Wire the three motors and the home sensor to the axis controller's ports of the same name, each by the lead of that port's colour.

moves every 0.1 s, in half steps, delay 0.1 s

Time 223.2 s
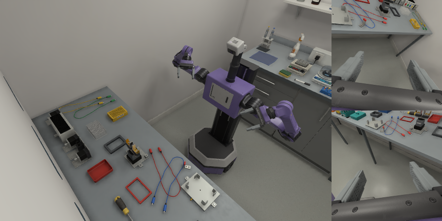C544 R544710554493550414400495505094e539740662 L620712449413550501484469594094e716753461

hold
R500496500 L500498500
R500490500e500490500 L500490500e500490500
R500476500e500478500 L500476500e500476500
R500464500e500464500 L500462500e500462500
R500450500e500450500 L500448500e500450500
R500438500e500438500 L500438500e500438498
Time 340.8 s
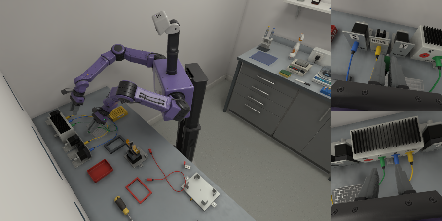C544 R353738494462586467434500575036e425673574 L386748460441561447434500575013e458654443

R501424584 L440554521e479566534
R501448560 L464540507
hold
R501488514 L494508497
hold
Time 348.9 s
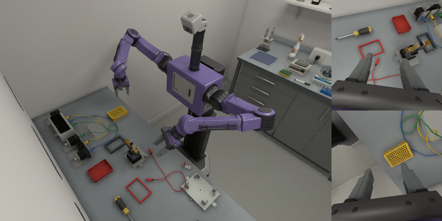C544 R437711506496599512406500466060e449648583 L494709397433573486480500598060e614661405

hold
hold
R518506478 L496528496e495518490 B500500500
R538512455 L493558493e493534483
R562520427 L489592485e482544475
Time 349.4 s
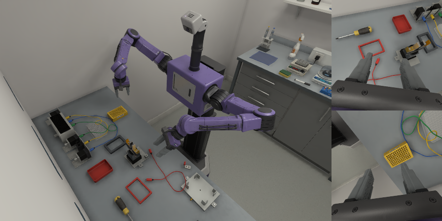C544 R438712505496599512406500466060e449648582 L494711397433573486480500598060e615661405

R575526408 L486614479
R582528397 L484628479
R586530395 L483632483
R584528401498502498500 L483632487
R575524412 L483628489500502500500
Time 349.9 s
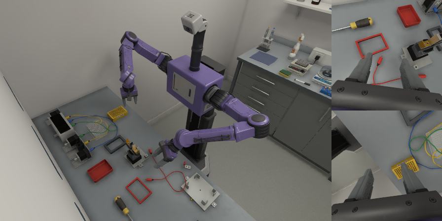C544 R454717485496599512406500466060e448646560 L491735393434573486479500598060e607667400

R555518437 L485618491
R531510463 L486600495
L490568499
hold
L498512502
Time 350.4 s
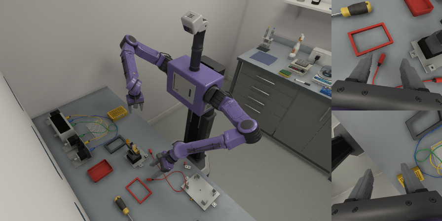C544 R461719477496599512406501467060e448646552 L488753392433574487480500598060e599671397

hold
hold
hold
L491514493497498510483
L485528485494498521500
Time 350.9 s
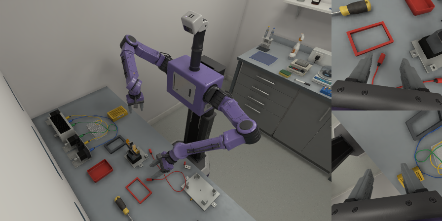C544 R461719477497599511406501467060e448646552 L488754392433573487480500598060e598672396

L480544480492496531500
L480550478493496535500
L484552479494496527500
L489550485
L491544491
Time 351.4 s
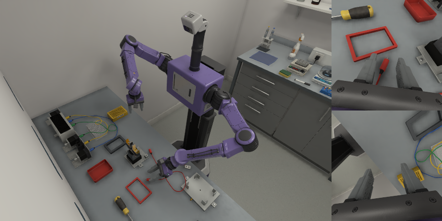C544 R461719477497599511406501467060e448646552 L484762388422560482478500598043e600686395

L492538497
L496526498500500502500
L498514500
hold
hold
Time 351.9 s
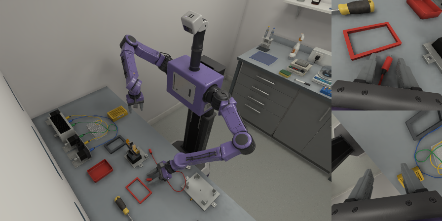C544 R461719477497599511406501467060e448646552 L483768388421558482478500597043e598692395

hold
L500500500500500500460
L500500500500500500460
L500500500500500500462
hold
L500500500
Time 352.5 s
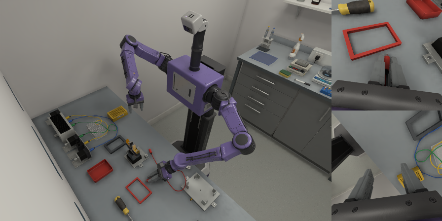C544 R461719477497599511406501467060e448646552 L483768388421558482478500598013e598692395

hold
hold
R514504475
R530508447
R547512416
R560516397
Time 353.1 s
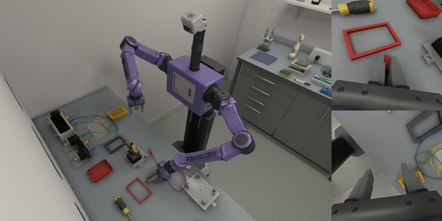C544 R463720473497599512406501467060e449646549 L483768388421558482478500597013e598692395

R565522386500500502500
R569526384
R567538386
R565550390
R558572401
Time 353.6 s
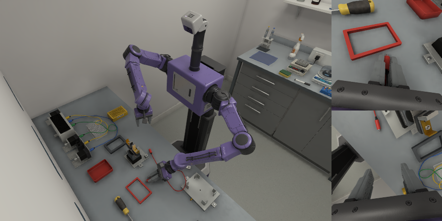C544 R475724452496599512406500467060e456650526 L483768388421558482478500597013e598692395

R549592414
R539610433
R528618450
R517614468
R510600481
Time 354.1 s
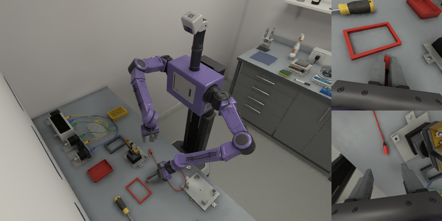C544 R484743437496599512406500467060e464663509 L483768388421558482478500598013e598692395

R505570492
hold
hold
hold
hold
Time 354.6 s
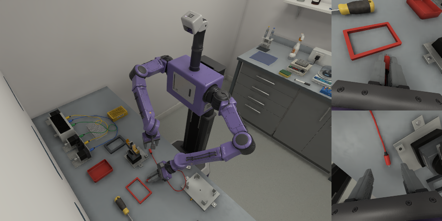C544 R485754436496599512406500467060e466671505 L483768388421558482478500598013e598692395

hold
R498518502500498500475
R496536502500496500500
R494556502500494500500
R494564500500492498500
R496564502
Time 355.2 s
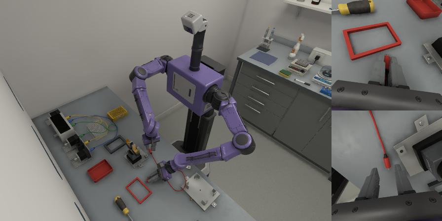C544 R484759436496599512406500465035e465673505 L483768388421558482478500598013e598692395

R498560502
R500550502498498500500
R500540500
R500526500
hold
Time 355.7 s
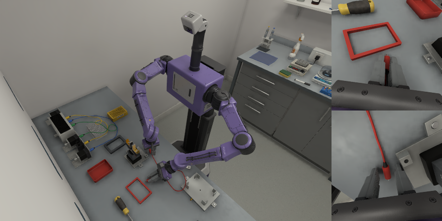C544 R484770436496599511407500463035e465680503 L483768388421558482478500598013e598692395

hold
R500502502
R500500502500500500465
hold
R500500500
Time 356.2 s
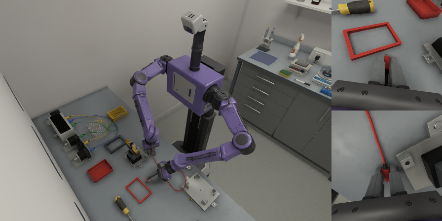C544 R484771436496599511407500463014e465681503 L483768388421558482478500598013e598692395

hold
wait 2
R500466500 L500478500
R498432500500502500500e498454506 L500456500
R496392502498516502500 L500430502500498500500
R492374505496534504500 L500418504500496498500
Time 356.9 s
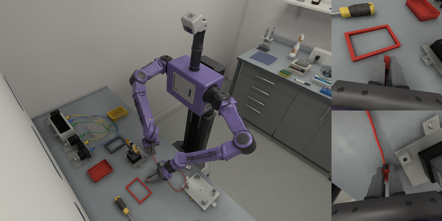C544 R484765436496599511407500463014e465679504 L483765388421558482478500598013e599690395

R487372509495560506500 L500408504500492498500
R481380514493580507500 L498404506502490498500
R471388518493592507500 L497402508502484496500
R462396523491598507500 L497402514502480496500
R450404530491600507500 L496402520502476496500
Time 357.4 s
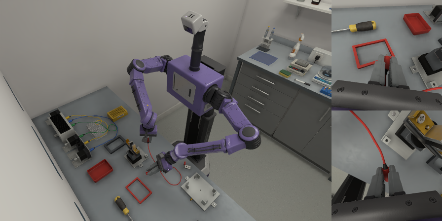C544 R480742438496600508400495506014e462664510 L483747388423559477472500596013e602681396

R443412537491600507500 L494404529502474496500
R437418539493600507500 L493406535502474496500
R433422542492600505500e477452564 L491410541502472496500
R429424542492602505500 L490414547502472496500
R427426544490602505500 L490416551502472496500
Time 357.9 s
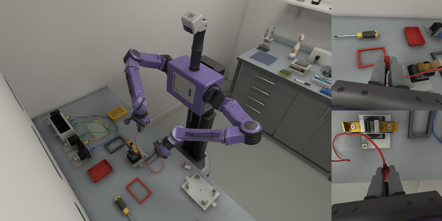C544 R469726445496600505426494567014e457654522 L482729394429562465455500590013e601674397

R428428546490602505500 L490418555502472498500
R426430546490600503500 L489420557500472498500
R426430548490600501500 L489420559500472498500
R424430546490600501500 L487422561500472498500
R424432546490602501500 L487422561500472498500
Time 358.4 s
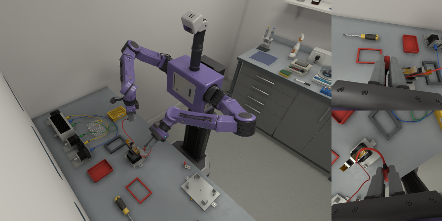C544 R455712453496600500484499599014e453647535 L480713405438563453440500580013e591662398

R424432546492602501500 L487422563500474498500
R424432548492602499500 L489422563500472500500
R424432548492600497500 L489422563498472500500
R426432546490600497500 L489422563498472500500
R426432546490600497500 L489422563498472500500
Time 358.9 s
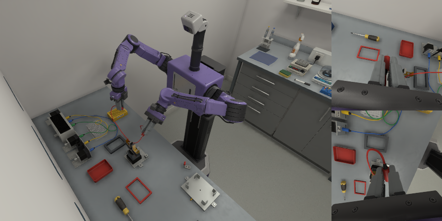C544 R440699462496600497550505587014e451643546 L478698416448563442426500567013e578648405

R424432546490600497500 L487424563498474500500
R424432546492600495500 L489424563496474502500
R424432546492600495500 L489424563496474502500
R426432546491600493500 L489422565496472502500
R426432546489600493500 L489424563496474502500
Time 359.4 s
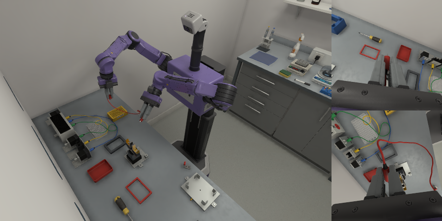C544 R425686471496600493593506537014e452641554 L475683428459561433415501553013e567636417

R426432546489600493500 L489426561496474502500
R426432546491596493500 L491432557496478502500
R429436544491588491500 L490436553496480502500
R448454532494562495500 L495454537498486502500
R471472518496536496500 L498474520498492502500
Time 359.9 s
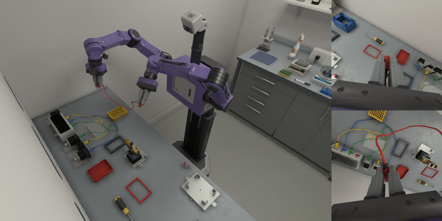C544 R411673480496599489596501474014e453639557 L473670440469559425408501539013e560627432

L499490508
R498496500
hold
hold
hold
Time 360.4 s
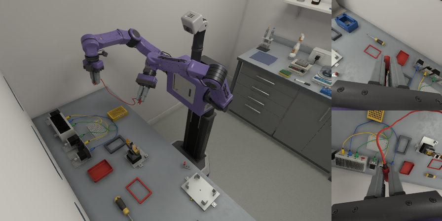C544 R409670481496599489593500464014e453638557 L473668441470559424407500536013e558626436

hold
hold
hold
hold
hold
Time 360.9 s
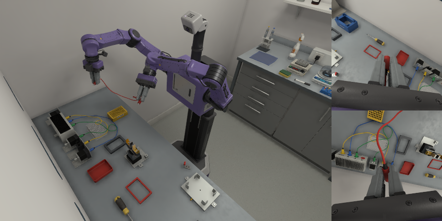C544 R409671481496599489593500464014e453638557 L473668442470558424407500536013e558626436

hold
hold
hold
hold
hold
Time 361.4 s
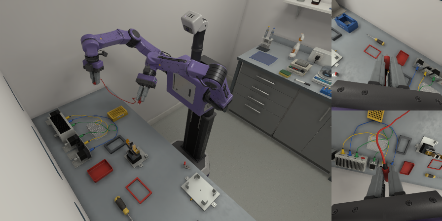C544 R409671481496599489593500464014e453638557 L473668442470558424407500537013e558626436

hold
hold
hold
hold
hold
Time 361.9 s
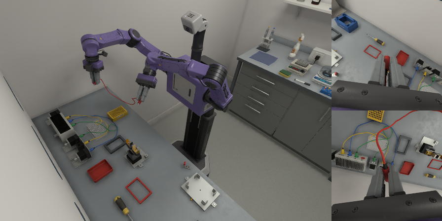C544 R409671481496599489593500464014e453638557 L473668442470558424407500537013e558626436

hold
hold
hold
hold
hold
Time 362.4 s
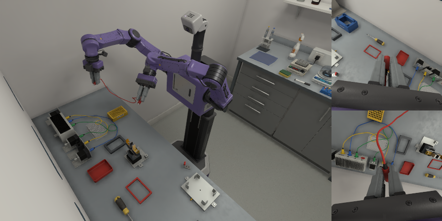C544 R409671481496599489593500464014e453638557 L473668442470558424407500537013e558626436

hold
hold
hold
hold
hold
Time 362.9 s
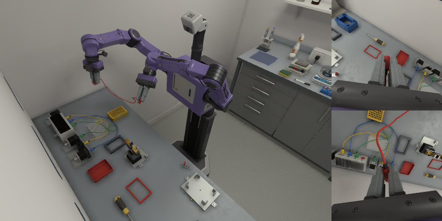C544 R409671481496599489593500464014e453638557 L473668442470558424407500537013e558626436

B500500498
B500500488
B500500470
R498500504 B500500451
R497500508 L497500506 B500500440
B500500439
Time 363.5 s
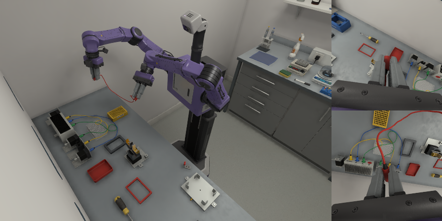C544 R405671495495599489589500455014e456638564 L465668450463559428411500545013e552626436

B500500447
B500500463
B501500483
R503498492 L503500492 B507500493
R501500492502500500500 L503500492 B518500492
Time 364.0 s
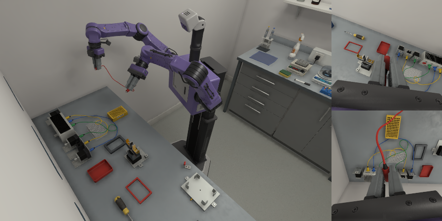C544 R402670518493599489582500443014e463639581 L456668465454558433418500557013e537626439

B532500483
L490504499 B544499475
R486508501 B554498468
B561498465
L496500502 B566498464
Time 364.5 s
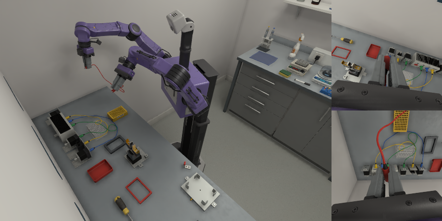C544 R384671522493599491578500437014e452638580 L433668464449558437423500563013e516626434

B568498463
B566498462
B561498465
B554498469
B545499475
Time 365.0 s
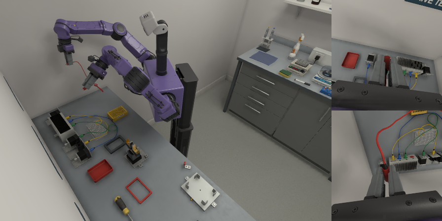C544 R353671532492599492569500427014e429638581 L394668469441559444431500573013e474626428

B533499482
R508494497 L510496497 B519499489
hold
hold
hold
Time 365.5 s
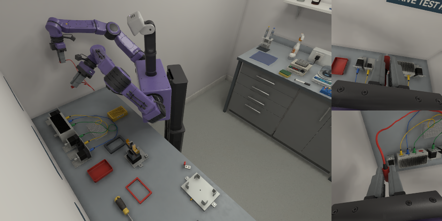C544 R343671537492599492565500424014e418638582 L381668472439559447435500576013e454626427

hold
hold
hold
hold
hold
